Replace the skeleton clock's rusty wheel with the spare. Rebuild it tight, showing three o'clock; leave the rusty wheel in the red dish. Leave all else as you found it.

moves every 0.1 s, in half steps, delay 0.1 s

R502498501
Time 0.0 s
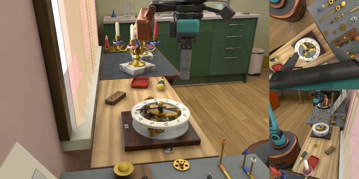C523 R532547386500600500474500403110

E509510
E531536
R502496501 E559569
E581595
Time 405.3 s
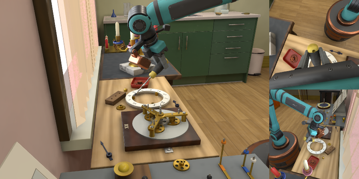C523 R529571476542584535564501423033

R488442468543400476500
R487462461535394487500
R486488458523392497500
R491514465510422499500
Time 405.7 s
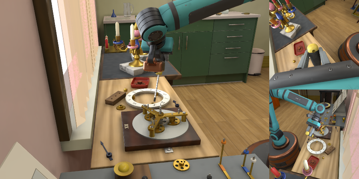C523 R527561469513563576599500484033

R498532476
R499534482
R502524482498498500500
R504504478490500499500
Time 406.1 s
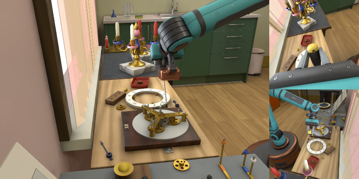C523 R526566465493561579600500510033

R506492476482500500500
R507484473472500499500
R505482470468500497500
R505482464462500496500
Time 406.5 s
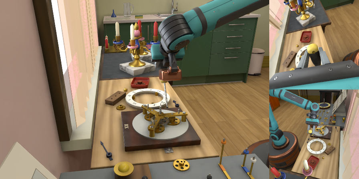C523 R526565460493570571600500510033

R506484462460500496500
R506482458456500496500
R506482454456500496500
R507484452454500495497
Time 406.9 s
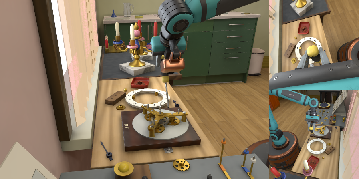C523 R527563454494583555600500510033

R507486450456500496500
R507488452456500496500
R507490454458500496500
R506492456460500496500
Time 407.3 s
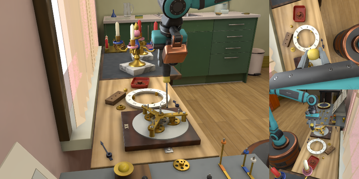C523 R528560444497596528599500510032

R506494460462502496500
R506496464466502497500
R505498468472500497500
R504498480482500498500
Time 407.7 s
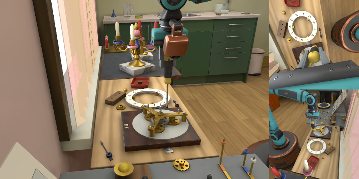C523 R528560437500600506600500509032

hold
R502498498496500500500
hold
hold
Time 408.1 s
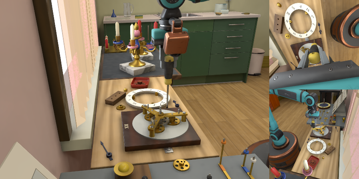C523 R529560435500600500600500510032

hold
hold
R502488500498500500490
R502476500498500500490
R502466500498500500490
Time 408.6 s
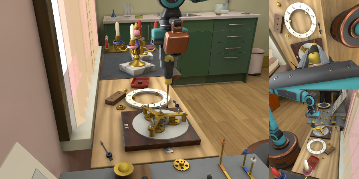C523 R529558435500600500600500510031

R502458500
R498446498500502502500
R490432495500504502500
R471428483500506500500
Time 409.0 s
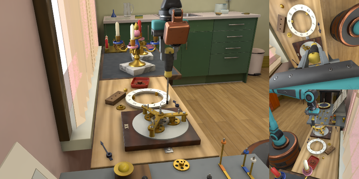C523 R528551435500600499600500509031

R448432471500508500500
R431454461500508500500
R427476459500508500500
R432492460
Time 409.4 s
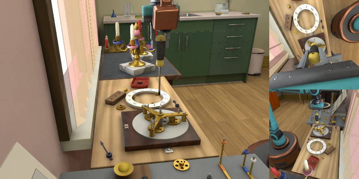C523 R517541429500600499600500504031

R441500468500504500500
R459504477
R474506485500504502500
R488504492
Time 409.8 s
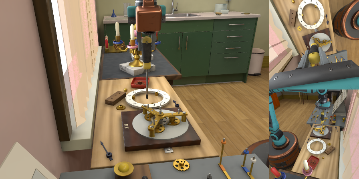C523 R508542424500600500600500502031

hold
R500498500500500500500
R502498502
hold
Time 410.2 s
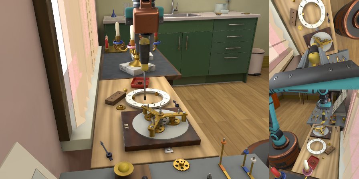C523 R507542423500600500600500501031

hold
hold
R504496502
R504496504
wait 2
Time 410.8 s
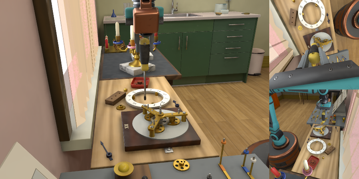C523 R507542424500600500600500501031

hold
R502512502500498500500
R502526502500496500500
R502530502
R502518502
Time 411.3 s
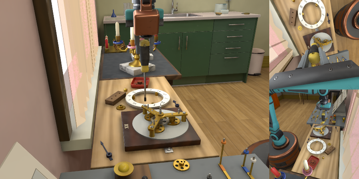C523 R507545424500600500600500503031

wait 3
R502498500
R502500500
hold
hold
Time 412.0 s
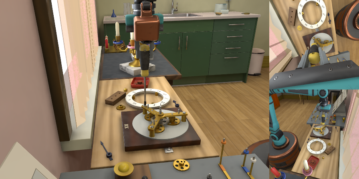C523 R507547424500600500600500503031

R502498500
R502498498
hold
R504498496
R504498494
hold
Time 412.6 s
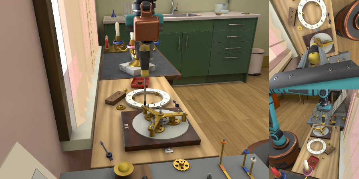C523 R507547424500600501600500503031

R502498496
hold
R502500502
R502502504
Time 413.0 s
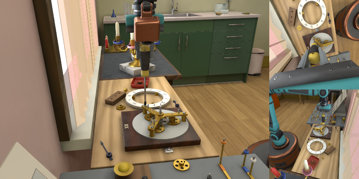C523 R507547423500600501600500503031

hold
hold
hold
R502502502500520500500
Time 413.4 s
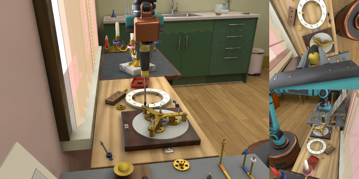C523 R507548423500600500600500503031

R502504502500540500500
R502504502500554500500
R500504502500558500500
R500504502500560500500
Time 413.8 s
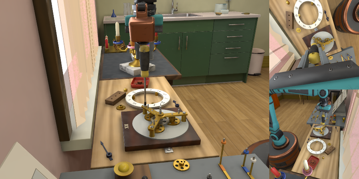C523 R507548423500600500598500480031

R500504502500560500500
R501504502501560502500
R501504502501556502500
R501504502501540502500
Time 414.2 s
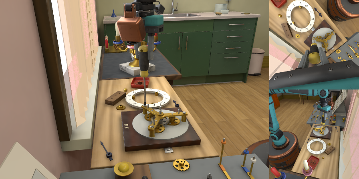C523 R507548423500600500584500446031

hold
hold
hold
R501502502501496502500
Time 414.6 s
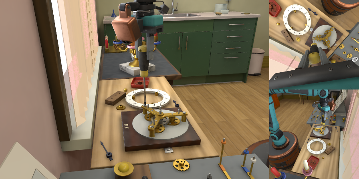C523 R507548423500600500577500437031

R501496502501488502500
R501480502
R503464498501492502500
R506456475500494500500
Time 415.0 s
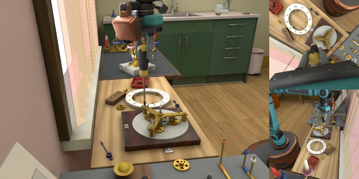C523 R507547423500600500580500441031

R509464448500492500500
R509476417500488500500
R514488398500486500500
R514494392500484500500
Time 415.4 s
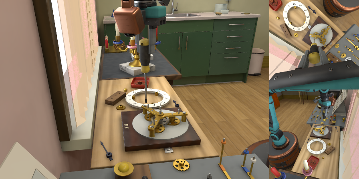C523 R508541411500600501584501446031

R514496399498484501500
R512498411497486499500
R510500428497490499500
R507506446499494498500
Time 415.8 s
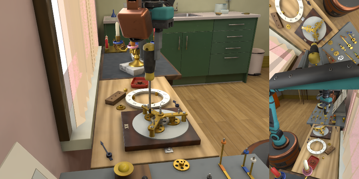C523 R510541395500600500588500453031

R506508463500496500500
hold
R504500494498498501500
hold
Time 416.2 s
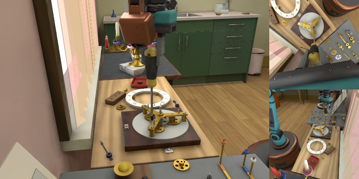C523 R511543389500600500590500456031

hold
R504512503
R504526503
R504528503
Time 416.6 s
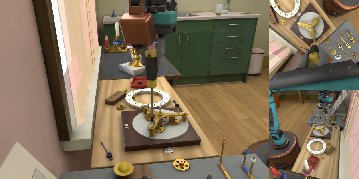C523 R511545389500600500590500456031

R503518501
R503506501
hold
hold
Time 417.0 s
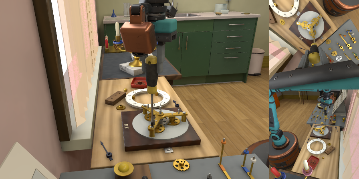C523 R511548389500600500590500456031

hold
R504498503
R504500503
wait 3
R500502500502520499500
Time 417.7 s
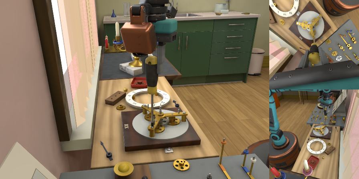C523 R511548389500600500590500456031

R500504500500540500500
R500504500500556500500
R501504502500558500500
R501504502500560500500
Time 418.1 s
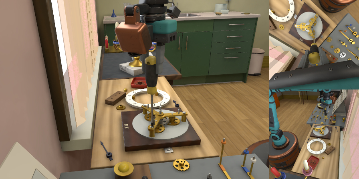C523 R511548389500600500577500436031

R501504501500560500500
R501504501501562501500
R502504501502558501500
R502504501500542500500
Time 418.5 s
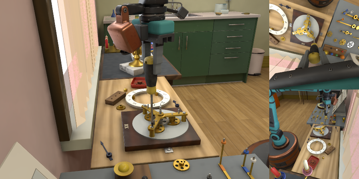C523 R511548389500600500554500416031

hold
hold
hold
R502502501500496500500
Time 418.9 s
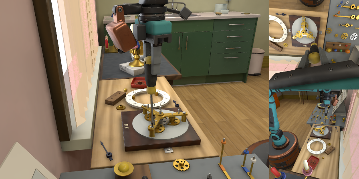C523 R511548389500600500539500408031

R502496501500488500500
R504480502
R506464505500490500500
R525456518499474502500
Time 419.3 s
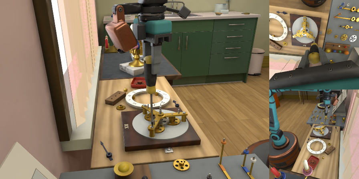C523 R511546389501600500544500410031

R546464534499452502500
R571476549499428502500
R588484560500416500500
R592492564500412500500
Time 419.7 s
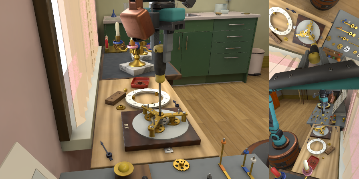C523 R519541395500600500569500428031

R588496561501416499500
R575500553500426500500
R563502545502438499500
R547506534500452500500
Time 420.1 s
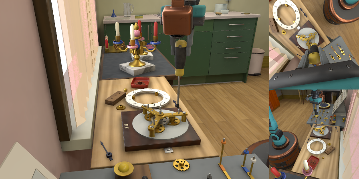C523 R535541406500600500597500475031

R533506524500466500500
R519504513500482500500
hold
hold
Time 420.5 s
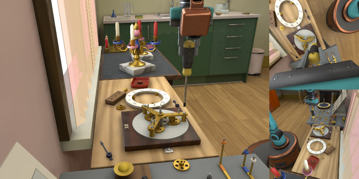C523 R539542409500600500599500490031

hold
R502498500500500500500
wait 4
R502514502500502500500
R502528502500504500500
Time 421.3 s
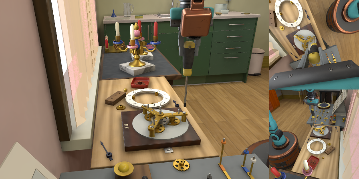C523 R539543409500600500599500490031

R502530504500504500500
R502518502
R502506502
hold
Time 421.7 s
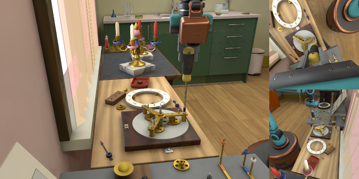C523 R539547410500600500599500488031

hold
R502500500
R502500498
R501498496
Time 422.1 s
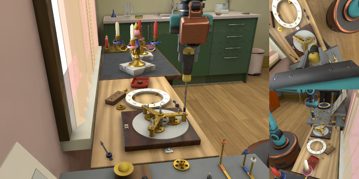C523 R539547409500600500599500488031

R501498494
hold
R502498496
R502500498
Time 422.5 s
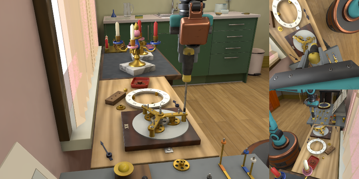C523 R539547409500600501599500488031

hold
R502502502
R502504504
hold
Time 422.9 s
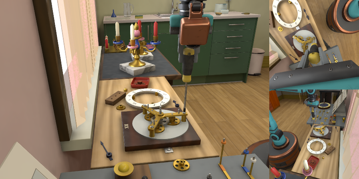C523 R539548409500600501599500488031

hold
hold
R502504500498520500500
R502506502498542500500
